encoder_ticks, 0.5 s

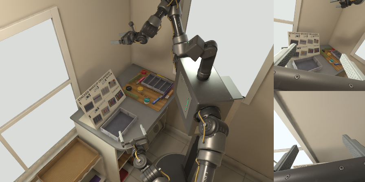R joints -5 140 13 144 -67 -41 20, 476 -494 633, 82 -48 -30, -52 -85 -5, 110. L joints 39 59 -51 128 -20 14 -111, 436 117 425, 18 -98 -7, -98 -19 8, 110. Torso joints 904. Base. Camera 480 777 1381, -8 -71 -70, -99 11 0
1988,3637,2201,3683,1289,1586,2272,110,2490,2720,1463,3503,1824,2209,790,110,904,0,0,2048

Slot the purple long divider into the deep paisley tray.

1992,3631,2199,3684,1289,1585,2266,110,2491,2718,1462,3504,1823,2207,791,110,904,0,0,2047
